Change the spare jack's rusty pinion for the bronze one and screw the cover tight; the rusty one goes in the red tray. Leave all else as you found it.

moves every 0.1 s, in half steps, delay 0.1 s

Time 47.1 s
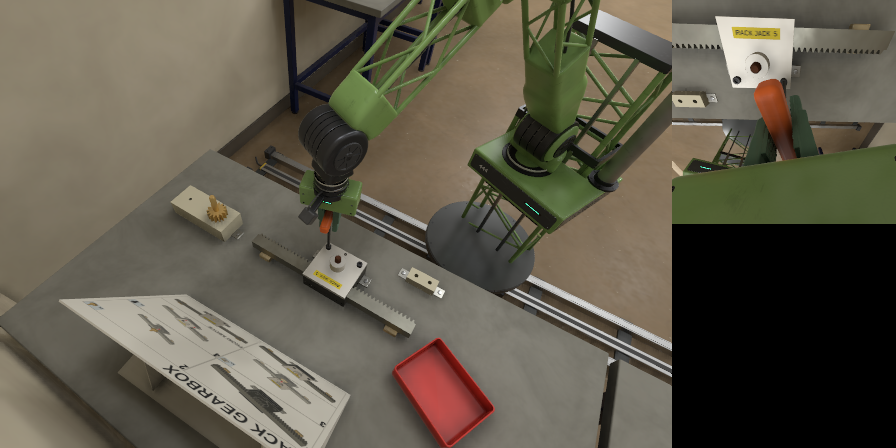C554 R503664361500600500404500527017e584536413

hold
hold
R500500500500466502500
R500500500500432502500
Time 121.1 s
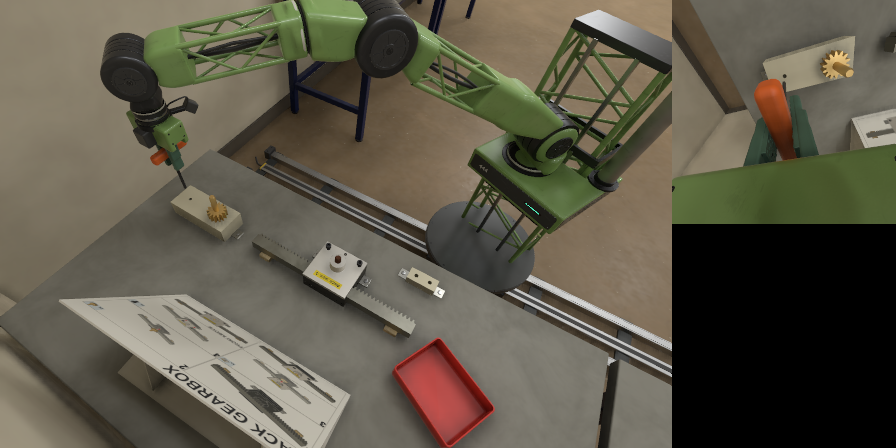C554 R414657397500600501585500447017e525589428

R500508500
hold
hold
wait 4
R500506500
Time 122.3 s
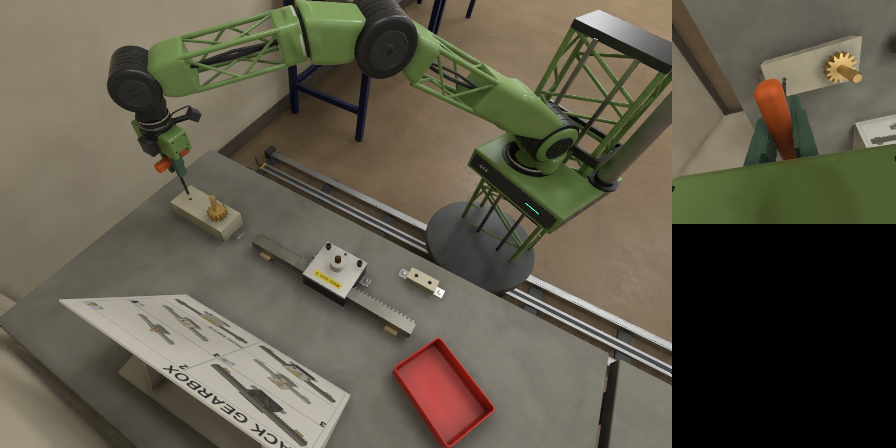C554 R414663397500600501585500447017e525589427

R500522500
R500516500
R500512500
hold
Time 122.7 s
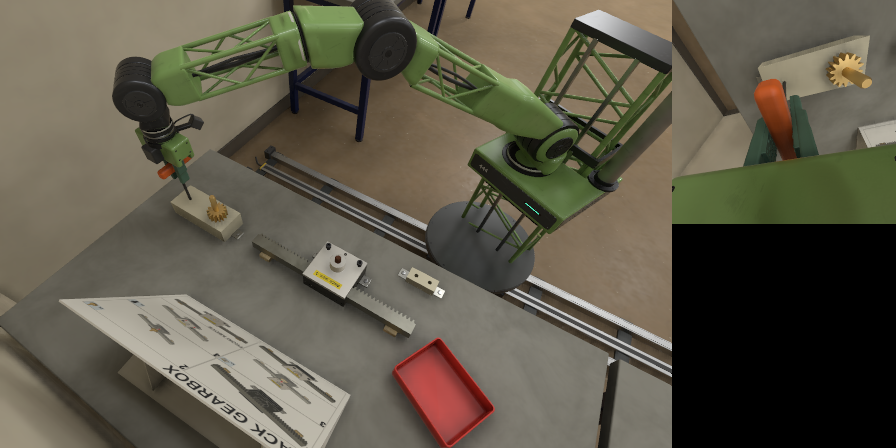C554 R414667397500600501585500447017e525590427

hold
hold
R500510500
R500522500
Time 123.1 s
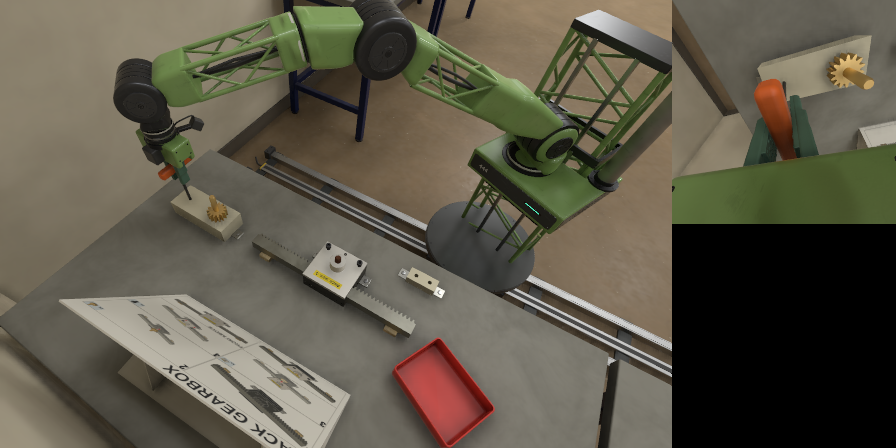C554 R414668397500600500585500447017e524590427

R500534500
R500538500
R500530500
R500518500
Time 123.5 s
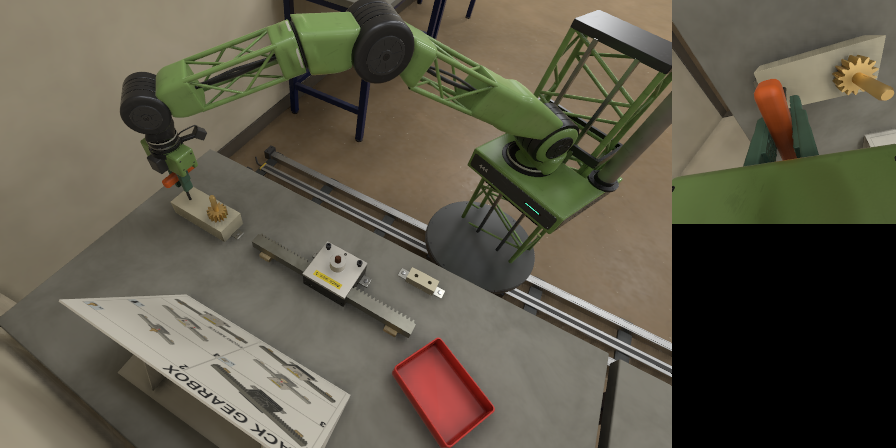C554 R414675397500600501585500447017e524591427

R500508500
hold
hold
R500500500500500500517
hold
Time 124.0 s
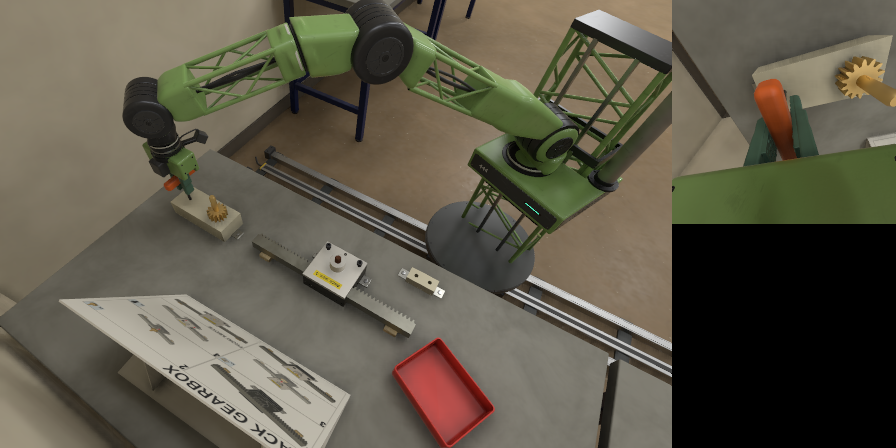C554 R414677397500600501585500447017e523592427

hold
hold
R500498500
R500490500
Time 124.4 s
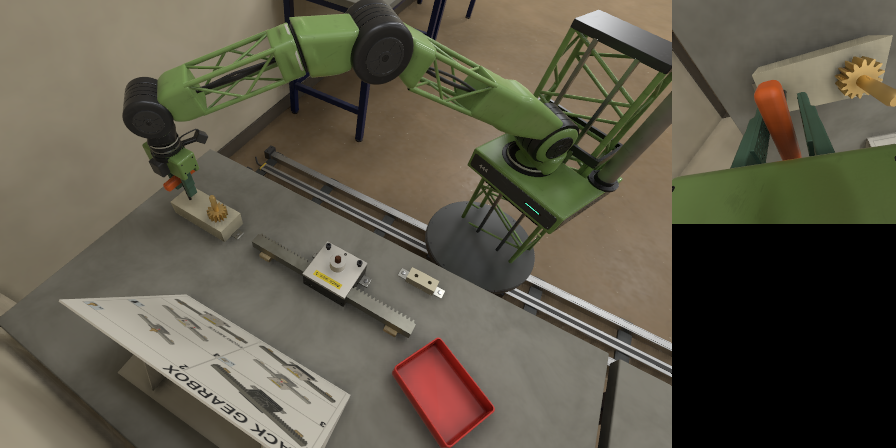C554 R414677397500600501585500447034e523592427

R500476500
R500454500
R500434502
R500416502
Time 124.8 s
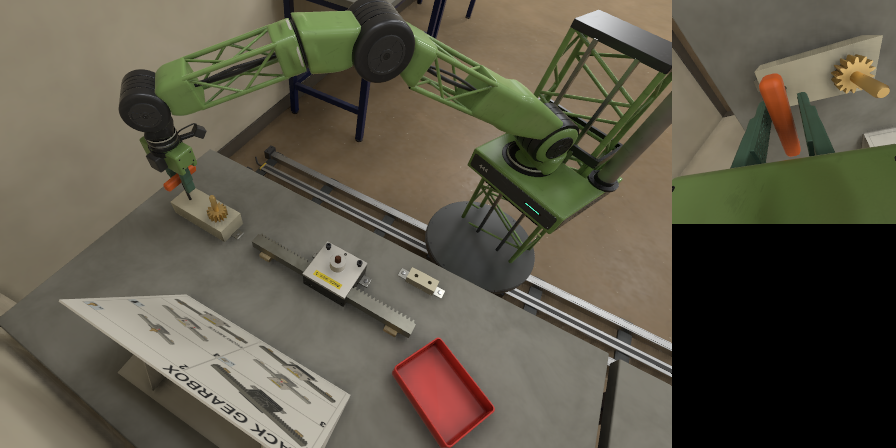C554 R414671397500600501585500447034e524591427

R502410500
R510424489493502497500
R520444479486506495516
R538464462475514489500
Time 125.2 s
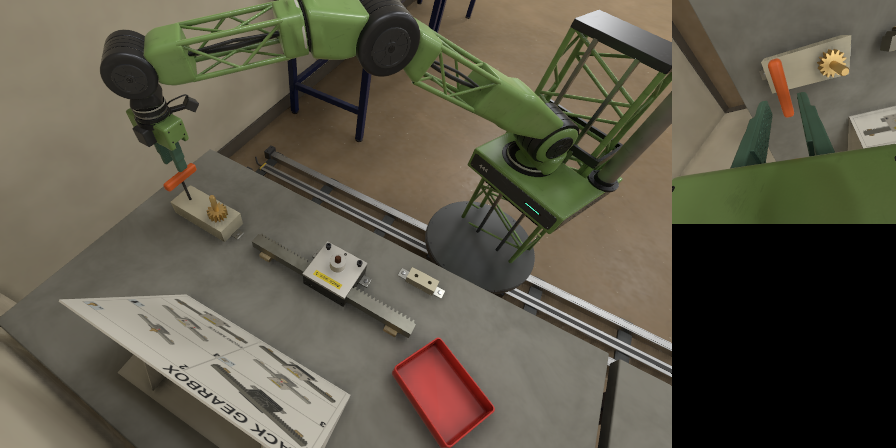C554 R415653396501600498584498446034e526587428

R558480443463520482500
R577492426451526477500
R589504415444534472500
R593506416445542468500
